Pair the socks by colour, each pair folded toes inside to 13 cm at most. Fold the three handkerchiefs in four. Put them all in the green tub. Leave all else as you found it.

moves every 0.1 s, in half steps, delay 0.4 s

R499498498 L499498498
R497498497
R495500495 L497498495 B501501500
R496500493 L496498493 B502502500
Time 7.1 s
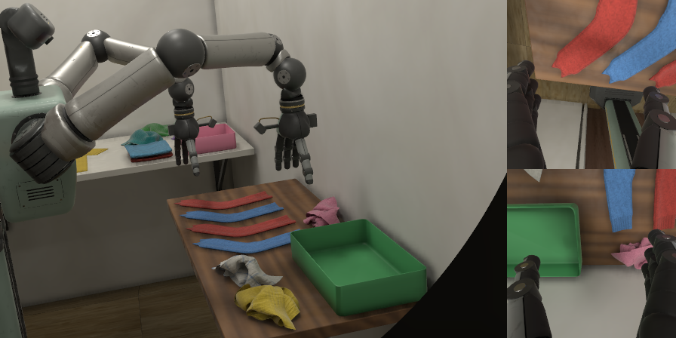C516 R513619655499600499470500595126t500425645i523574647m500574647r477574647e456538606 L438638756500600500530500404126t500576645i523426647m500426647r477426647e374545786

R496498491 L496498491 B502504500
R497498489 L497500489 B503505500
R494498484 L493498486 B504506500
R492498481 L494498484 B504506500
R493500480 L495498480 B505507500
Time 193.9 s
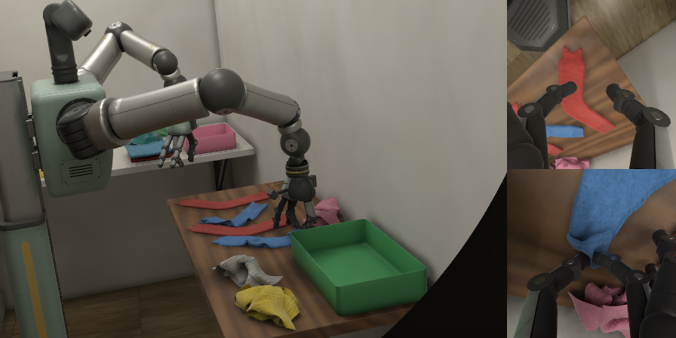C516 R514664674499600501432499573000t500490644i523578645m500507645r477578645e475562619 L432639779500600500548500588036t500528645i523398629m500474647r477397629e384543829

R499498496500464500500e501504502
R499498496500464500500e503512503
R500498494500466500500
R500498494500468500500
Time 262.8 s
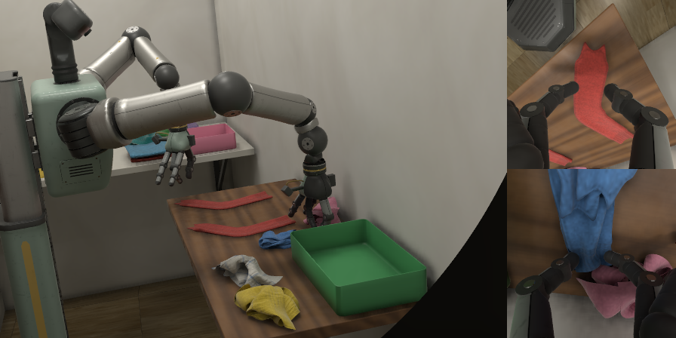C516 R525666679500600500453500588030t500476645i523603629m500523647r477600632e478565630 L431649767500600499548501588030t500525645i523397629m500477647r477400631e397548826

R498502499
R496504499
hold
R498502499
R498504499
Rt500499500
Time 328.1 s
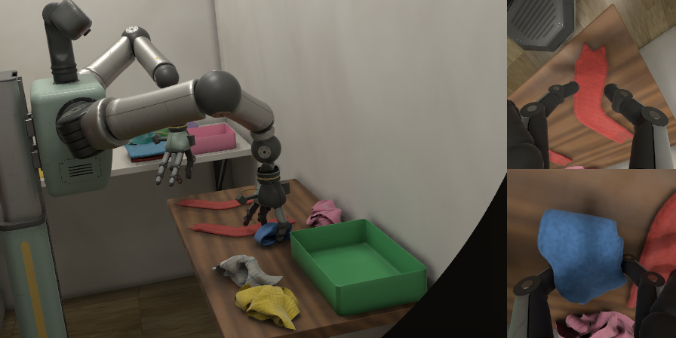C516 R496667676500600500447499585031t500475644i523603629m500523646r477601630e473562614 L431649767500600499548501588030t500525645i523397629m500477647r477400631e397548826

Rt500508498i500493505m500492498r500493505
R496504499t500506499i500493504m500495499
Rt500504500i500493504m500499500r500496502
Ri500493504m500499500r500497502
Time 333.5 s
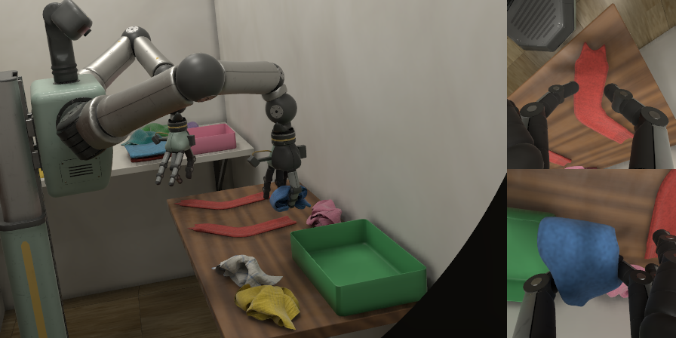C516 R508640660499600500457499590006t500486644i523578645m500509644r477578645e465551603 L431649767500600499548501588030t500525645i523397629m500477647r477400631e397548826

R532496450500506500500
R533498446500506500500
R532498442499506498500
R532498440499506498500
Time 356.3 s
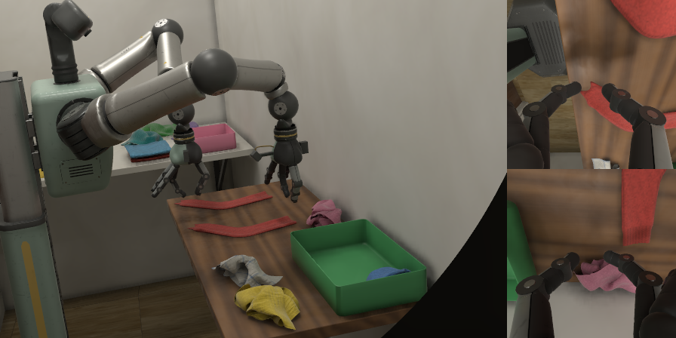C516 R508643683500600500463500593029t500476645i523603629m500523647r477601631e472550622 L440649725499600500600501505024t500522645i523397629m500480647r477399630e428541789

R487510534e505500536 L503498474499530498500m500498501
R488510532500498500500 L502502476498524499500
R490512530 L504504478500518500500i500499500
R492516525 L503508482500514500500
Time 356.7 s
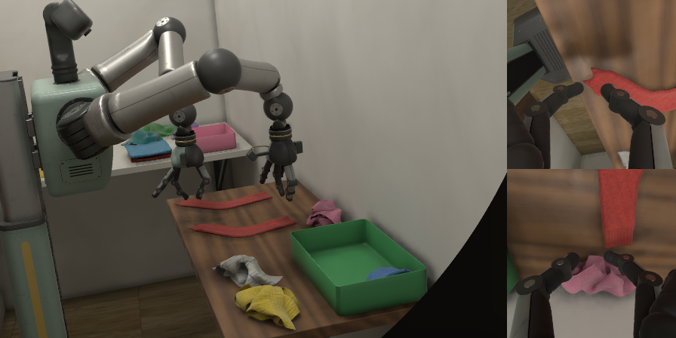C516 R505645692500600500461500592029t500476645i523603629m500523647r477601631e474551629 L441649718499600501598501478021t500521644i523398629m500482646r477399631e431540781

R493518521 L502510484500512500500
R491518518500498500500 L502512486500512500500
R494516517 L501512488500510500500
R494516515 L501510490500510500500
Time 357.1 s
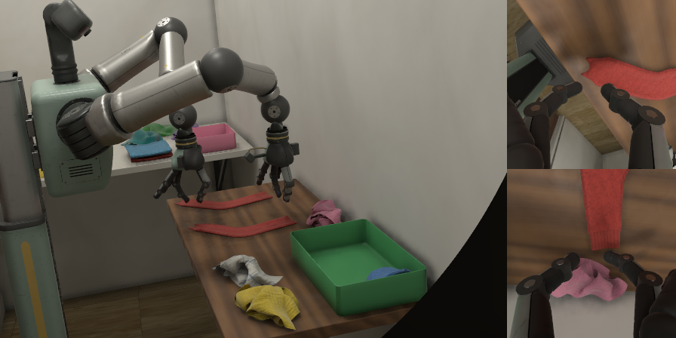C516 R503648698500600500460500592029t500476645i523603629m500523647r477601631e475552635 L442650713499600500593501464022t500521645i523397629m500481647r477399631e433541776

R493516511 L500510492499510498500
R496512509 L500508494499508498500
R496510507 L499506496500506500500
L499504498
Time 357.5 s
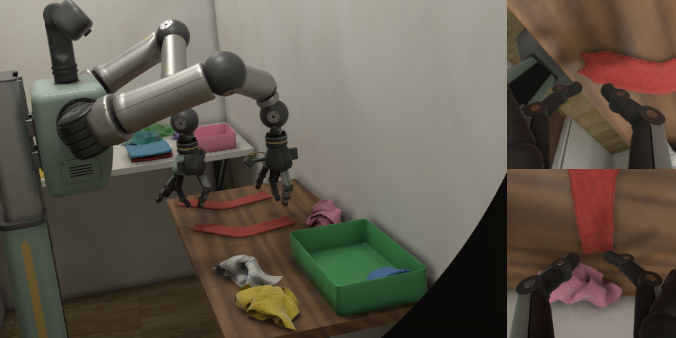C516 R502652702499600500459500591029t500476645i523603629m500523647r477601631e476555638 L443653710499600501590501456022t500521645i523398630m500481647r477399631e435543773

R498502501
hold
hold
L498498499
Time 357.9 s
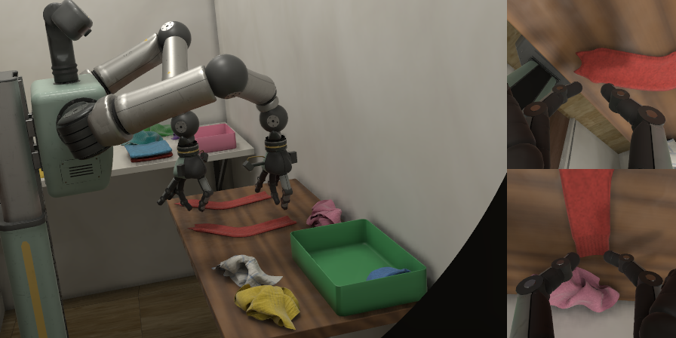C516 R502655703499600500459500591029t500476645i523603629m500523647r477601631e477556639 L443655709499600500588501452022t500521645i523398630m500481647r477399631e435544771

hold
R496502499 L499502502
R496510499 L501512502
R498520499 L503522503
R499526502 L506530502
R498530501 L505534503
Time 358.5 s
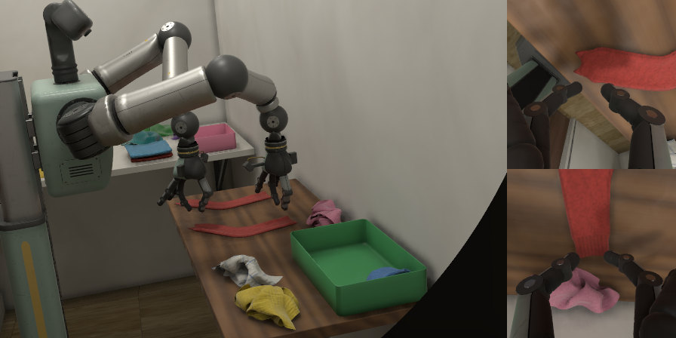C516 R502655704499600500459500591029t500476645i523603629m500523647r477601631e477557639 L443655709499600500588501452022t500521645i523398630m500481647r477399631e435544771

R498532501 L505534503
R498528499501498498500 L503530503
R496522499 L503526503
R496514499 L502516501e503508495
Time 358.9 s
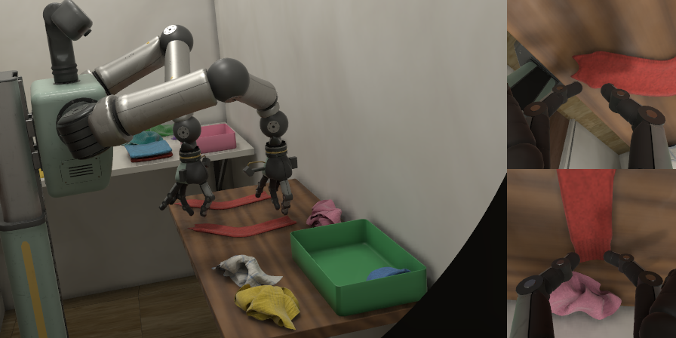C516 R502660704499600500460500591029t500476645i523603629m500523647r477601631e478560640 L445660709499600500588501452022t500521645i523398630m500481647r477399631e438548770

R498506501
L498500501
hold
hold
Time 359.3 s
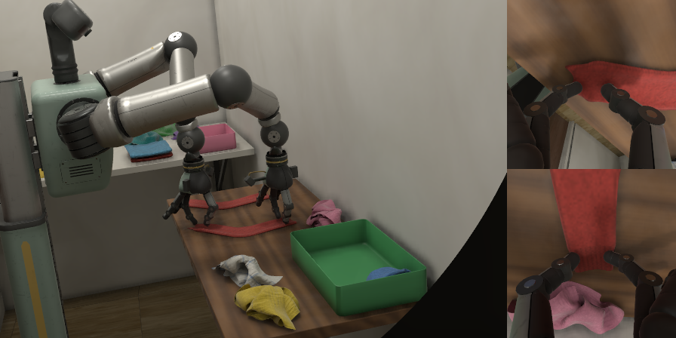C516 R502666703500600500459500591029t500476645i523603629m500523647r477601631e479563640 L446667710499600500588501452022t500521645i523398630m500481647r477399631e439552769

hold
hold
R498500499 L498500499
R498502499 L498502501
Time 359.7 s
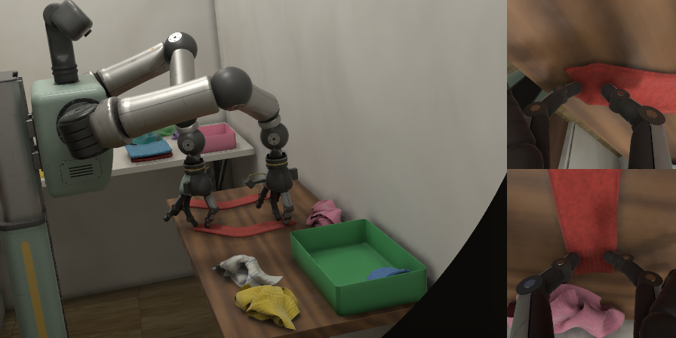C516 R502666704500600500459500591029t500476645i523603629m500523647r477601631e479563640 L446667710499600500588501452022t500521645i523398630m500481647r477399631e439552769

R498502499 L498504501
R498502501 L498504501
R498504501 L498504501
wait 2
R498502499t500502500m500499500 Lt500499500m500501500r500498498
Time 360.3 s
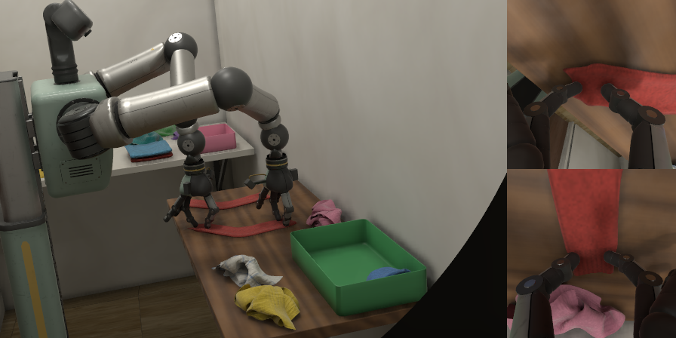C516 R502667703500600500459500591029t500476645i523603629m500523647r477601631e479564640 L446668710499600500588501452022t500521645i523398630m500481647r477399631e439552769

Rt500503499i500500501m500497499r500502498 Lm500504499r500499499
Rt500506498i500497503m500492498r500500499 Lt500495498i500501501m500509497r500501500
Rt500509497i500494505m500487496r500496503 Lt500491497i500505504m500514495r500504503
R498502501t500509497i500492507m500488496r500494505 Li500508506r500506505
Rt500508498i500492506m500491497r500495504 Lt500493499i500507505m500508498r500505504
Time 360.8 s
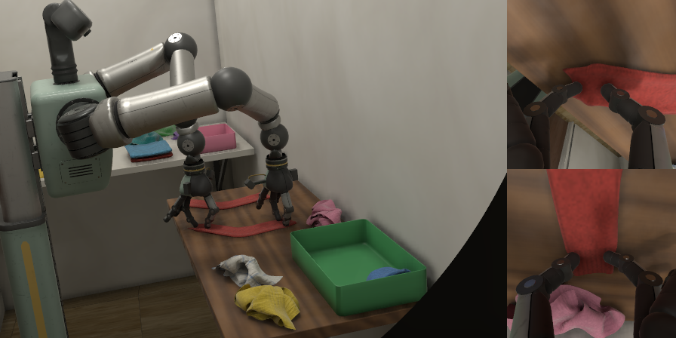C516 R502667704500600500459500591027t500477645i523603629m500522646r477601631e479564641 L446668710500600500588500452021t500521644i523398630m500482646r477399631e439552769

R496500501i500495504m500494499r500496503 Lt500495499i500507505r500504502
R496500499t500503500i500496503m500498500 L498502499i500507504r500503502
R498502499t500500501i500496503m500501501r500497502 Lt500498501i500507504m500500501r500503502
Rt500499502i500499501m500503502r500499501 L498502501t500500501i500507504m500498501r500505503
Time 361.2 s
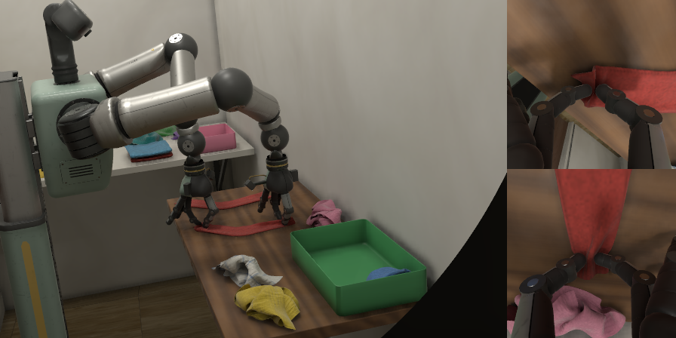C516 R502667704500600500459500591005t500486642i523594637m500509642r477593637e479564641 L446668710500600500588501452000t500513642i523406636m500495642r477407637e439552769

Rt500498502i500502499m500504502r500502499 Lt500501502m500497502r500501501
Ri500504497m500504502r500504497 L498504501i500500501r500498499
R498504501i500505497r500504497 Lt500502501i500496498m500497501r500497498
Rt500497502i500506496m500503502r500505496 Lt500503501i500493496m500497501r500496497
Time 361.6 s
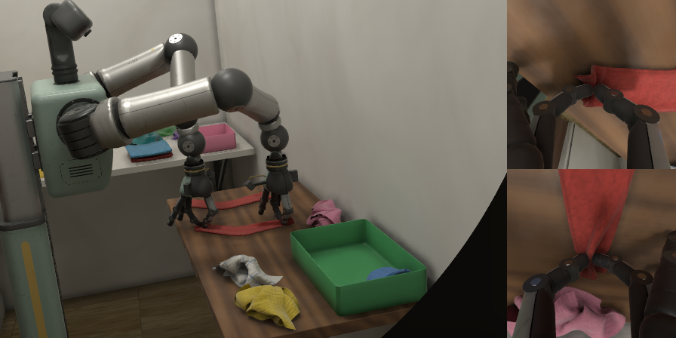C516 R502668703500600500459500591003t500488642i523589640m500509643r477590639e479564641 L446668710500600500588500452000t500511643i523414641m500494643r477412640e439552769

Rt500496502i500510492m500504502r500510492 Lt500503502i500484488m500495502r500487490
R498502499t500499501m500500501r500508494 L498502501i500489492r500489491
Rt500503499i500503498m500494498r500501499 Lt500502501i500491493m500500501r500490491
Rt500505498i500496504m500490496r500496504 L498504501t500498500i500501500m500507498r500496497
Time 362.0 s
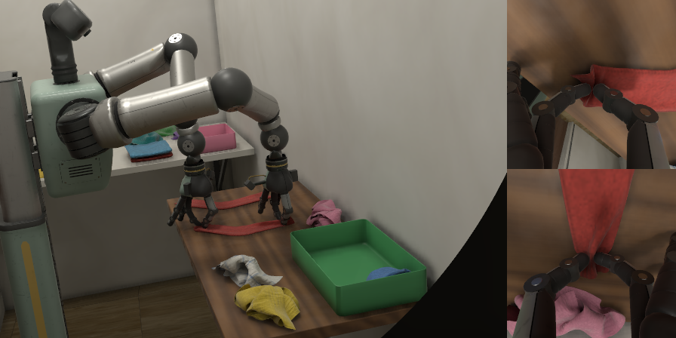C516 R502667704500600500459500591005t500488643i523594636m500511644r477594636e479564641 L446668710500600500588500452002t500511643i523412640m500491645r477411640e439552769

Rt500505499i500493506r500494505 Lt500495498i500504503m500512495r500501500
Rt500505499i500492506m500492497r500494505 Lt500494498i500506505r500504503
R498502501i500494505r500493505 L496502501t500494498i500506505m500509496r500506505
Ri500494504 Li500507505r500507505
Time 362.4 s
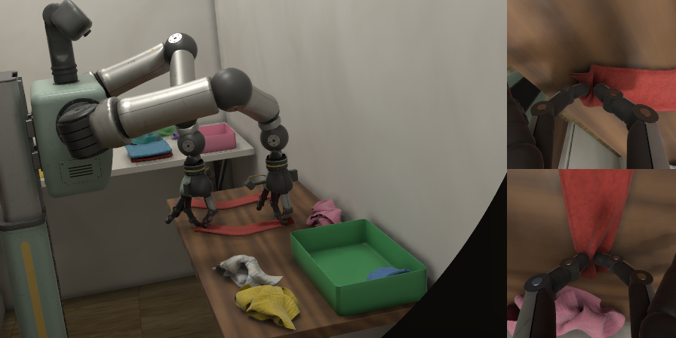C516 R502667704500600500459500591001t500489642i523600632m500508644r477599633e479564641 L446668710500600500588500452002t500512643i523400632m500491645r477403634e439552769

Rt500505499i500494504m500491497r500497502 Li500506504r500507504
Rr500496502 L498504501i500505503r500505503
Rt500506498i500496502r500496502 Li500505503r500506503
Rm500490496r500496502 L498502501i500505503r500507504
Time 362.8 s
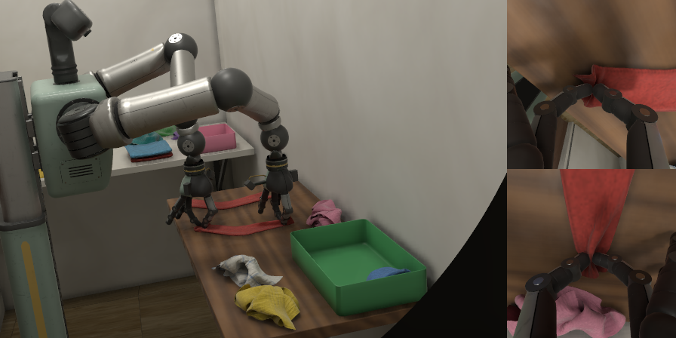C516 R502667703500600500459500591001t500490643i523591638m500508644r477591639e479564641 L446668710500600500588500452000t500510643i523408638m500494644r477408638e439552769

Rt500507498i500497501r500495503 Li500505503
Ri500496502r500495503 Lr500505502
Ri500495502 L498504501
Ri500495502 Lr500503501
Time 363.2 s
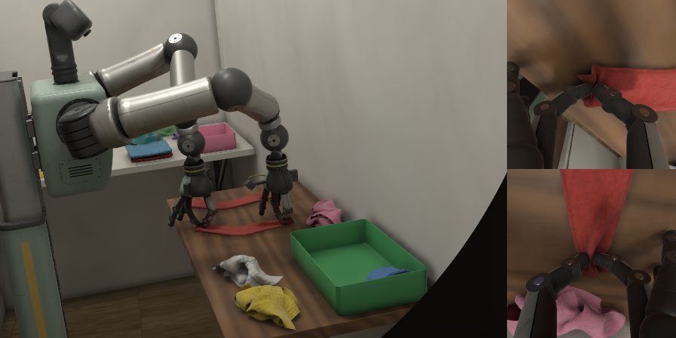C516 R502667703500600500459500591001t500490643i523585642m500508645r477586641e479564641 L446668710500600500588500452000t500510643i523414641m500494644r477416642e439552769

Ri500496502 Li500501500
hold
Li500501500
R498502501 L498502501i500503501
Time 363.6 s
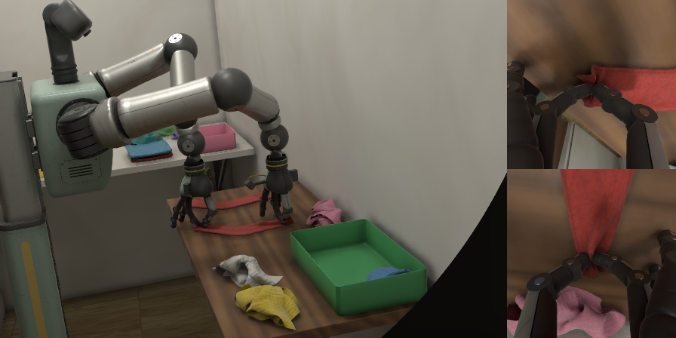C516 R502667703500600500459500591000t500490644i523579644m500508645r477581644e479564641 L446668710500600500588500452000t500510643i523417643m500494644r477421645e439552769

R496496499i500499500 L496496499i500504502
R497490497 L496490499
R495482497t500507497m500489495 L495482497
R495476497 L495478497
R494476498 L495478497t500494498
R496476499 L497478497
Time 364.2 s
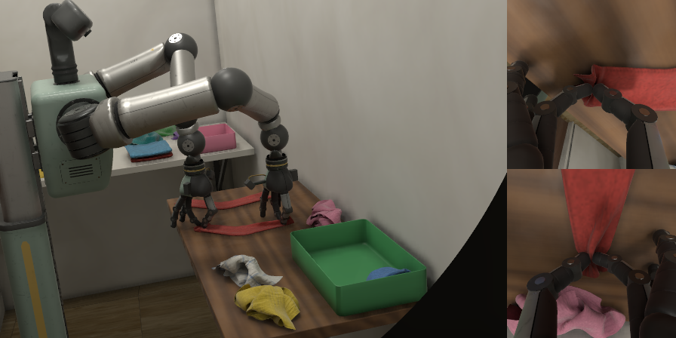C516 R502667703500600500459500591000t500490644i523577645m500508645r477581644e479564640 L446667709499600500588501452000t500510643i523421645m500494644r477422645e439552769

R496476499499500502500 L496476499
R496474499 L496476499m500510496
R496474499 L496474501
R498474501 L496472501t500494498
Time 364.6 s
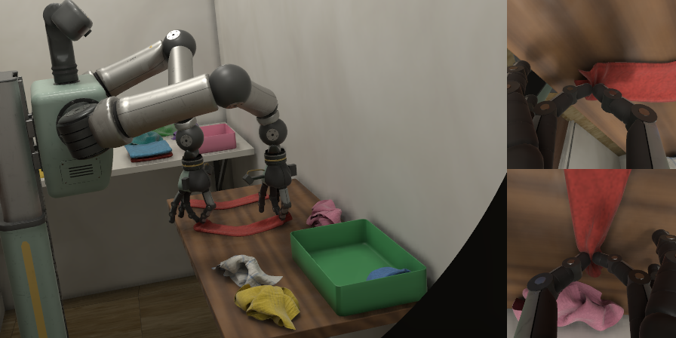C516 R501662702500600500459500591000t500490644i523577645m500508645r477581644e478561638 L445663709499600500588501452000t500510643i523422645m500494644r477422645e438549769

R497472503 L497472503
R496468507 L496470507m500510495
R495466513 L495468511t500493497
R494466517 L494468515m500511495
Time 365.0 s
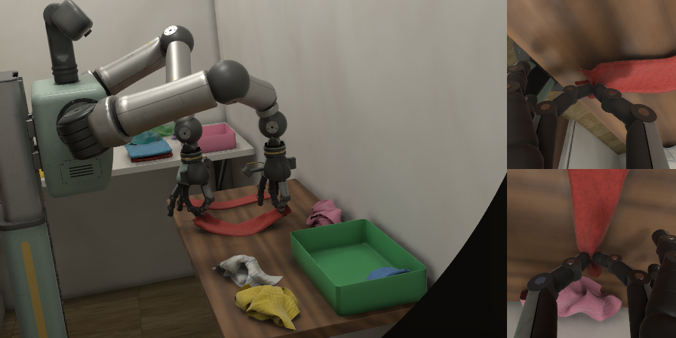C516 R501657702499600500459499591000t500490644i523577645m500508645r477581644e477558638 L445657708500600500588501452000t500510643i523422645m500494645r477422645e436546771

R493470519 L493470521
R492472523e496484524 L492474523
R489480526e495482528 L492482525
R489488528e494484530 L489488526
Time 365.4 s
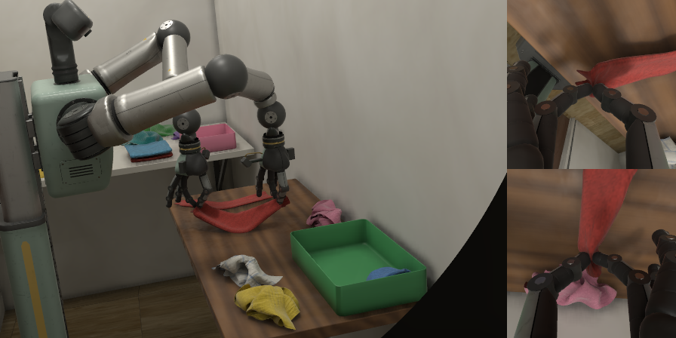C516 R501650704499600500459500591000t500490644i523577645m500508645r477581644e477555639 L445651711499600500588501452000t500510644i523422645m500494645r477422645e434541774

R488494532e493484535 L486494531e484492529
R486496538e494490540 L485498535e483494533
R479498548e497498545 L481500543500498500500e481496541
R476500554e498506549 L477500548
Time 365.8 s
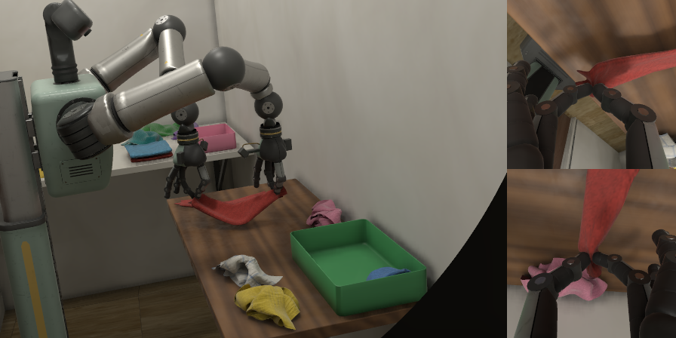C516 R499646710499600500459500591000t500490644i523577645m500508645r477581644e475551644 L443647716499600500588501452000t500510644i523422645m500494645r477422645e430539779

R472500559e495506552 L476498554500498500500
R472500561500498500500 L475498556
R472498561 L473498555
R474498561 L474500553500498500500
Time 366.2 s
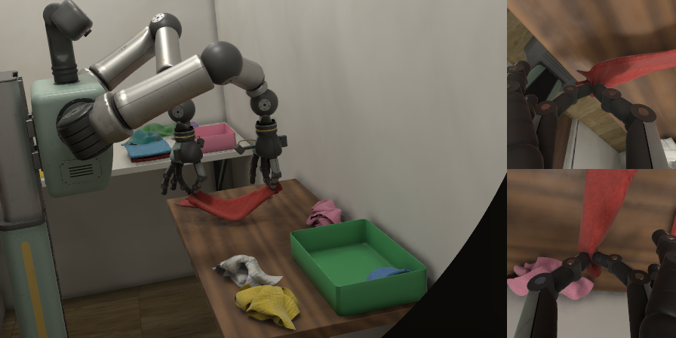C516 R495646719499600500459500591000t500490644i523577645m500508645r477581644e474550653 L439647725499600500588501453000t500510644i523422645m500494645r477422645e426537788

R475498557 L476500552
R476498552 L479498548502498501500
R480498544502498499500 L483498541
R486500538 L485500535e473500532
